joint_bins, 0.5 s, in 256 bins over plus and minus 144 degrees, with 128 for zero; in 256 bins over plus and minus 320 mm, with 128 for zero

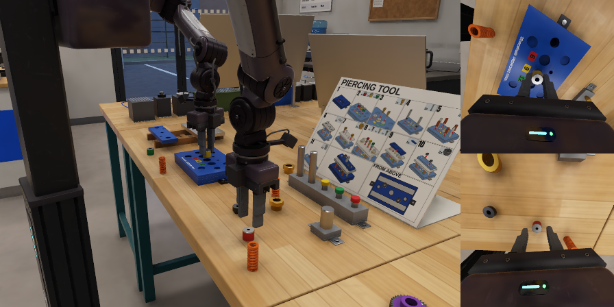R joints 66 101 -124 123 -35 -23 -79, 181 -398 53, 0 0 -100, -4 -100 0, 38. L joints 78 5 -118 98 -63 -16 105, 318 -19 63, 0 0 -100, 97 23 0, 23. Torso joints 908. Base. Camera -219 -888 403, 55 77 -33, 81 -58 -1

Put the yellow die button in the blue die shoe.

128 128 128 128 128 128 128 89 127 128 127 126 129 127 127 20 128 128 128 128
